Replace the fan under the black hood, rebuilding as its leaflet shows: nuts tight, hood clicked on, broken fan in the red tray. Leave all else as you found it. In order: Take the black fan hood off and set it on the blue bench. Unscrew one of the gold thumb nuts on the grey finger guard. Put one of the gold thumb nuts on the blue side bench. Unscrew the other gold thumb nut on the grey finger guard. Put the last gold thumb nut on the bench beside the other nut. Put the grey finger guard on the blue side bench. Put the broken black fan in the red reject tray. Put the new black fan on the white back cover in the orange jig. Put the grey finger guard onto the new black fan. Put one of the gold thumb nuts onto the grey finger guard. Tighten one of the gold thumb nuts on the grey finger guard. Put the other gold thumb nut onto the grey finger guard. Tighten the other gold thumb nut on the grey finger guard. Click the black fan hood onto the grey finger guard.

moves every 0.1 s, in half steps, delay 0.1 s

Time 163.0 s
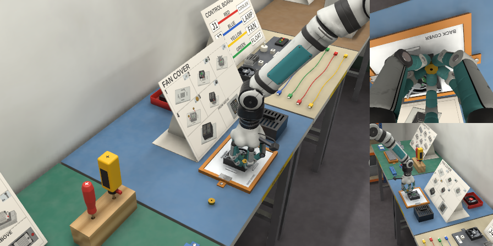C536 R548716493500600500404500529014t500484646i514495645m508513645r492512645l486496645e614577477

R502496498500602500500
R502496498500602500500i483507489m491482488r509485490
R502496498500602502500
R502496498500604502500
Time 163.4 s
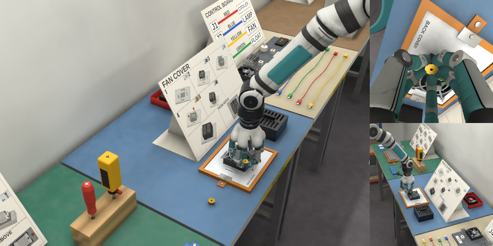C536 R548716493500600500453500588015t500484646i514495645m508513646r492512645l486496645e614577477

R502496498500604500500
R502496498500602500500
R502496498500602500500
R502496498500602502500
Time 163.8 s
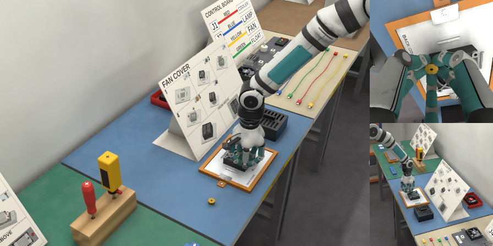C536 R548716493500600500539500592015t500484646i515495645m509513646r492512645l486496645e614577477

R502496498500602502500l516505490
R502496498500602500500
R502496498500604500500
R502496498500604500500
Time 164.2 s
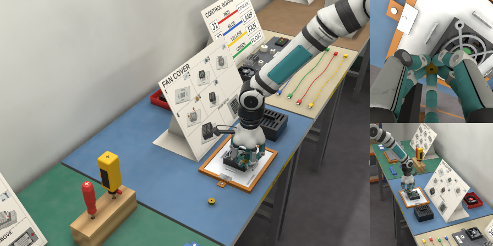C536 R548716493500600500588500547015t500484646i515495645m509513646r492512645l486496645e614577477

R502496498500590500500
R502496498500550500500
hold
hold
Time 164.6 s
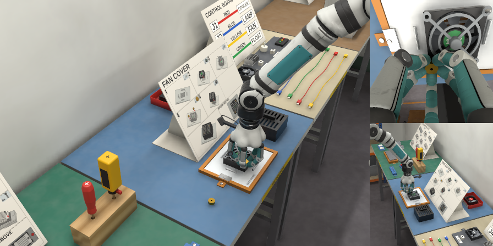C536 R548716493500600500600500496014t500484646i515495645m509512646r492512645l486495645e614577477

R502494498500498502500i484506490m491483489r507487492l514505492
R502494498500494502500t500506497i492503496m496492496r503494497l506503497
R502494500500490500500t500499500i499500500m500499500r501500500l499500500
R502494500500482500500i500499500m500500499r500501500
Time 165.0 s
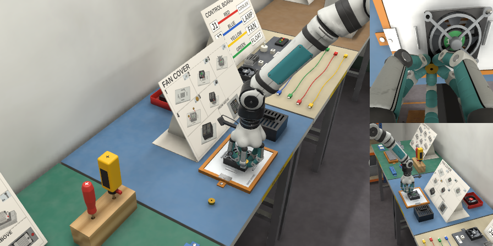C536 R548716493500600500600500500016t500483646i516495646m509513647r491513646l485495646e614577477

R502496498500450500500i500500499m500500499
R502496498500416500500t500500499i500500499m501500499r500500499l500500499
R502496500500400500500t500498499i501499499m501500499r499501499l498500499
R502498500500398500500t500494500i505498499m504504499r496505500l494498500
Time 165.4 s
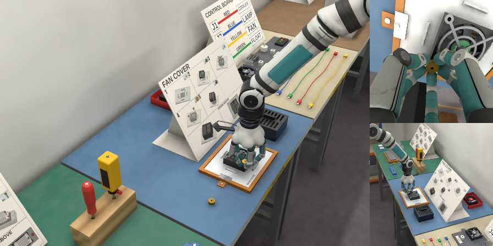C536 R548715493500600500585500553019t500482646i518495646m510515646r490514646l484495645e614577476

R502498500500398500500t500494501i506497500m504505500r495506501l493498501
R502498498500398500500i505498501r496505501
R504498499500398502500i502499501m502502501
R504498501500396502500t500499500
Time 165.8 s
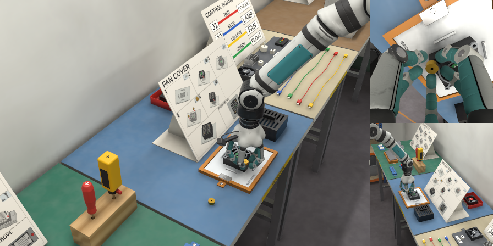C536 R547715493500600500532500595031t500477646i523493646m514520646r486519646l478493646e614577476

R502498500500396500500
R502498500500398500500
R502498498500398500500
R502498500500398500500
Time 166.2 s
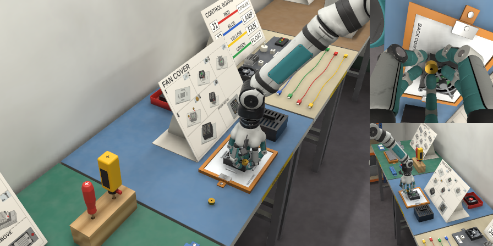C536 R548715493500600500446500584033t500476646i523493646m514520646r485520647l477493646e614577477

R502498500500398500500
R504498501500398500500
R504496499502398500500
R502496498502398500500
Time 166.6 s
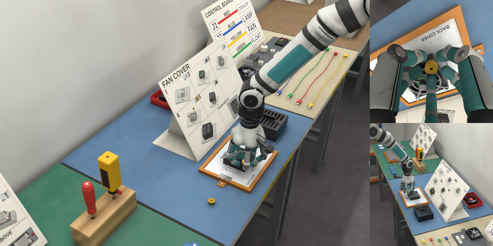C536 R548715493500600500405500531033t500476646i523493646m515520646r485520647l477493646e614577477

R502498498500398500500
R502498500500398500500
R502498500500396500500
R502498498500396500500
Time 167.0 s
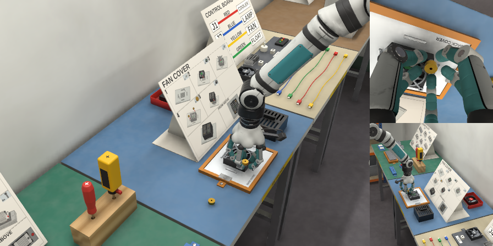C536 R548715493500600500416500446033t500476646i523493646m515520646r485520647l477493646e614577477

R502498498500398500500
R502498500500398500500
R502498500500398500500
R504498501500398500500
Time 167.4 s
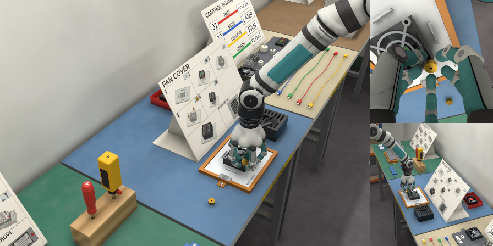C536 R547715493500600500470500405033t500476646i523493646m515520646r485520647l477493646e614577477

R502498498502398500500
R502498498502398502500
R502496498500398502500
R504496501500398500500
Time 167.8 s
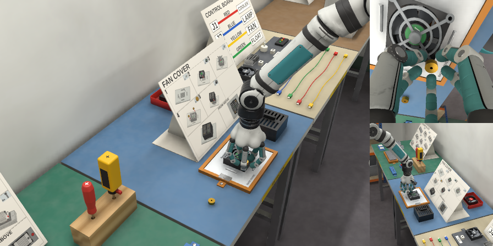C536 R547715493500600500546500411033t500476646i523493646m515520646r485520647l477493646e614577476

R502498500500398500500
R502498500500424500500
R502498500500466500500
hold
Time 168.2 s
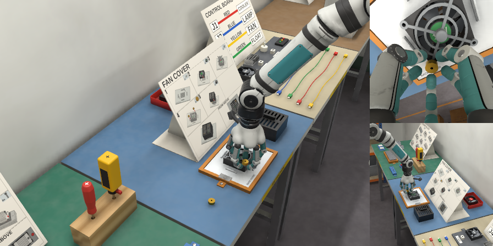C536 R547715493500600500590500456033t500476646i523493646m515520646r485520647l477493646e614577477

R504498499
hold
R502498498500502500500t500503500i497501500m498497500r502497500l503501500
R502500500500504500500t500507500i494502500m496494500r504494500l506502500
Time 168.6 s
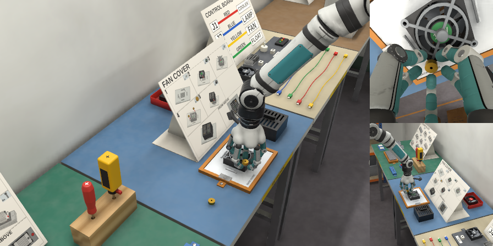C536 R548715493500600500590500456033t500476646i523493646m514520646r485520647l477493646e614577477

R502500500500508500500t500510500i491503500m494492500r506492500l509503500
R502498500500512500500t500502499i496501498m497497498r503497498l503501498
R504498499500536500500t500507496i489503494m493491494r507491494l510503494
R504498499500574500500t500511493i484505490m490486489r510486490l516505490
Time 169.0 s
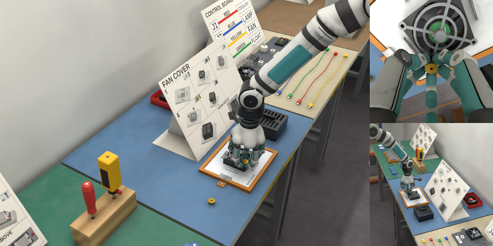C536 R548716493500600500585500448018t500482646i516495646m510514646r490514646l484495645e614577477

R502496498500596500500t500514492i483507489m489485489r510485489l517506490
R502496498500602500500i483507490m490486490r509486490
R504496499500602500500
R504496499500602500500i483506490
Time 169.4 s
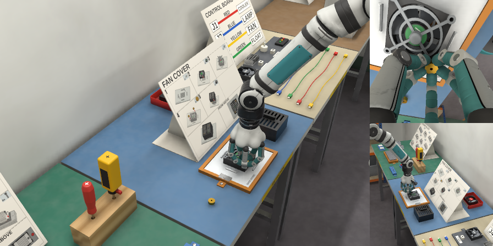C536 R548716493500600500520500402014t500484645i515495645m508512645r492512644l486495644e614577477

R504496499500602500500m491486491
R504496499500602500500
R504496499500602500500
R504496499500604500500
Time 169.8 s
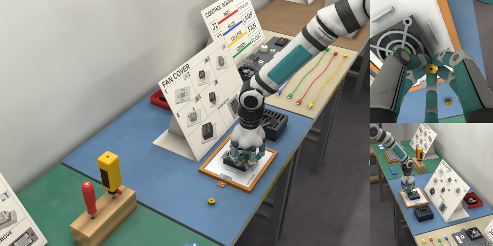C536 R547716493500600500445500416014t500484645i514495645m508513645r492512644l486495644e614577477

R504496499500604500500m492485490r508486490
R504496499500602500500
R505496497500602500500
R505496497500602500500
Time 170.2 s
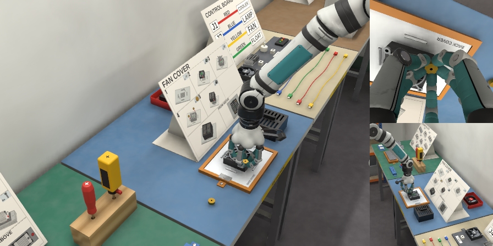C536 R547716493500600500402500480015t500484645i514495645m508512645r492512645l485495644e614577477

R504496499500602500500
R504496499498602500500
R505496497498602500500
R505496497500604500500i484506490m493484490r508484490l516504491
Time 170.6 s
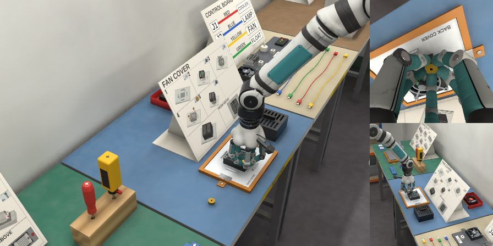C536 R548716493500600500417500555015t500484645i514495645m508513645r492512645l485496644e614577477

R503496497500604500500
R503496497500602500500
R502496498500602500500
R503496497500602502500
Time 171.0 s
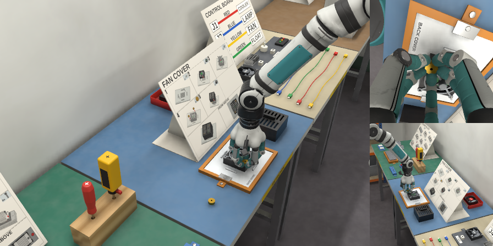C536 R548716493500600500471500596015t500484645i514495645m509513645r492512645l486495645e614577477

R503496497500602502500
R502496498500602500500
R502496498500602500500
R502496498500602500500
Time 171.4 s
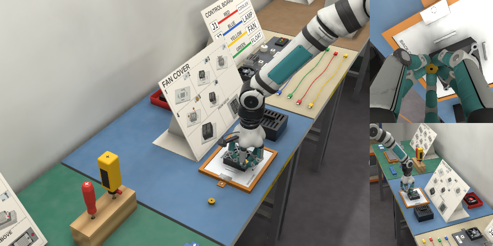C536 R548716493500600500556500583014t500484645i515495645m509512645r492512645l486495645e614577477

R502496498500604500500
R502496498500604502500
R502496498500602502500
R502496498500590500500
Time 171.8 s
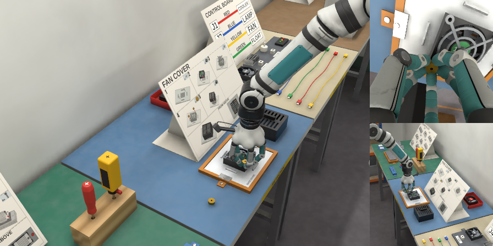C536 R548716493500600500598500519014t500484645i515495645m509512645r492511645l486495645e614577477

R502496498500550500500
R502496498500514500500i483506489r507485490l514506491
Rt500510495i486505492m495487493r504488493l510505494
Rt500509495i488504493m496489494r503490494l508504495
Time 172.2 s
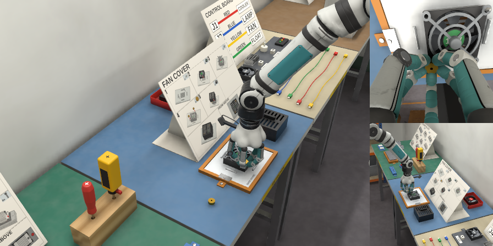C536 R548716493500600500600500496015t500484645i515495645m510512646r492511645l486495645e614577477

Rt500506497i492503496m497493496r502493496l506503497
R502496500500498500500t500502499i498501499m499498499r501498499l502501499
R502494500500494500500t500500499i500500499m499500500r501500500l500500499
R502496498500490502500i500500499m500500499r500500499l500500499
R502496498500478502500t500500499i500500499m500500499r500500499l500500499
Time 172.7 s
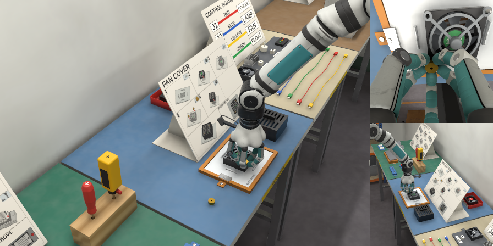C536 R548716493500600500600500500017t500482646i517494646m510514646r491513645l485494645e614577477

R502496500500442500500t500499500i501500500m501500499r499501499l499500500
R502496500500410500500t500496500i503499500m502502500r498503500l497499500
R502498500500400500500i503498500m503503500r497504500l496499500
R502498500500398500500m502502500r498503500l497499500
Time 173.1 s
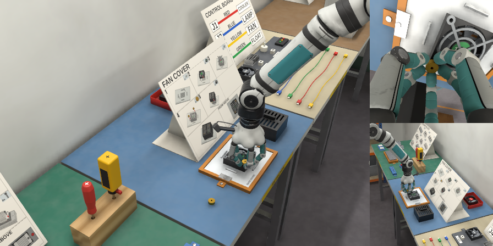C536 R548715493500600500588500548022t500480645i519494646m511515646r490515645l483494645e614577477

R504498499500396500500i502499500m502502500r498503500l497499500
R504498499500398500500t500498501i502500500m501502500r498502501l497500501
R502498500500398500500i502500501m501502501r498502502l497500502
R502498500500398500500t500498501m501502501
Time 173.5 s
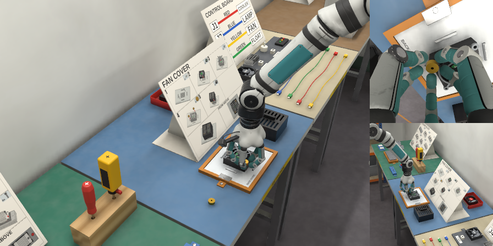C536 R548715493500600500518500598029t500477646i522493646m514518646r487518646l479493646e614577477

R502498498500398500500r499501501l498500501
R502498498500398500500i501500500
R502498500500398500500r500501500
R502498500500396500500
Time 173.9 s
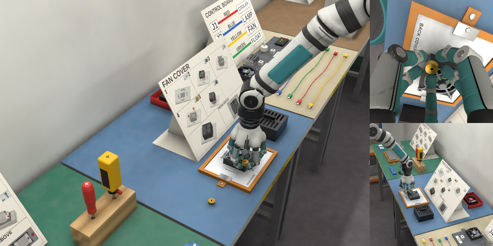C536 R548715493500600500452500588031t500476646i523493646m514519646r486519647l477493647e614577476

R502498500500396500500
R504498499500398500500
R504498499500398500500
R502496500500398500500
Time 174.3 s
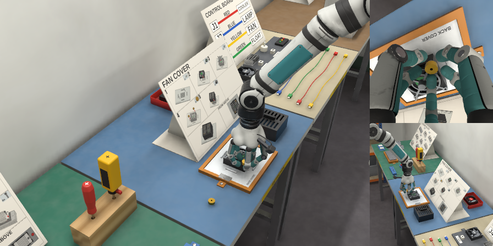C536 R548716493500600500404500527032t500476646i523493646m514519646r486520647l477493647e614577477

R502496500500398500500
R502498500500398500500
R502498498500398500500
R502498498500398500500
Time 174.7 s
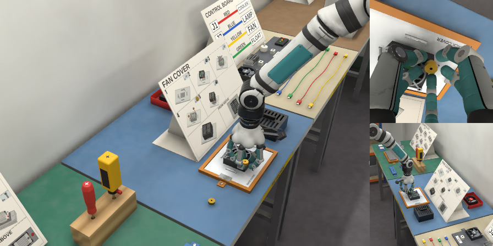C536 R548715493500600500418500443032t500476646i523493646m514519646r486520647l477493647e614577477

R502498498500398500500
R502498500500398500500
R502498500500398500500
R504498501500398502500
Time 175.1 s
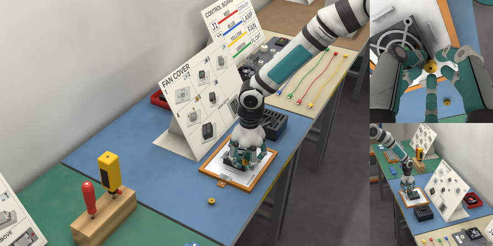C536 R548715493500600500473500404032t500476646i523493646m514519646r486520647l477493647e614577477

R504498499500396502500
R502496498502396500500
R502498498502398500500
R502498500500398500500
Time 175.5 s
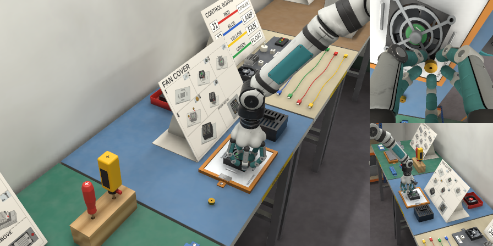C536 R548715493500600500550500413032t500476646i523493646m514519646r486520647l477493647e614577476

R502498500500400500500
R502498500500434500500
R504498499500474500500
hold
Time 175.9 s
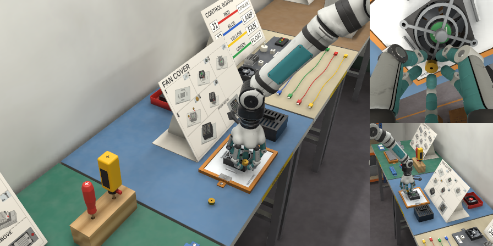C536 R548715493500600500590500456032t500476646i523493646m514519646r486520647l477493647e614577477

hold
R502498500500504500500i499500500m499500500r500499500l501500500
R500500500500506500500t500504500i496501500m497497500r502496500l505501500
R500500500500510500500t500507500i493502500m495494500r504493500l508502500
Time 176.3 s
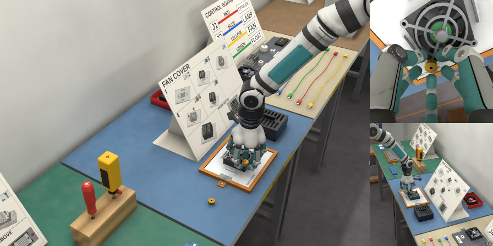C536 R548716493500600500589500455032t500476646i523493646m514519646r486519647l477493647e614577477

R502498498500518500500t500505500i493502500m497496500r503496500l505502500
R504498499500550502500t500505500m497496500r504496500l506502500
R502498500500584502500t500504500i495502500m497496500r503496500
R502498500500600500500t500504498i494503496m496494496r504494496l507502496
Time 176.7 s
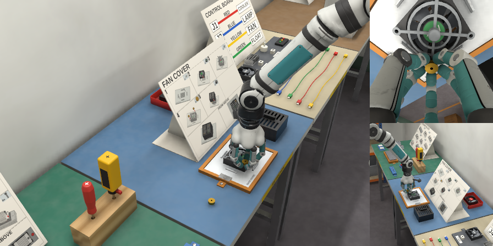C536 R547716493500600500566500425018t500483647i516494647m510514647r490514647l484495648e614577477

R504498499500602500500t500509494i487505491m491488490r508489491l514504490
R504498499500602500500t500514491i480507486m487482485r512483486l521507485
R506498499498604500500t500515491
R513498499498604498500i475508484l514506490
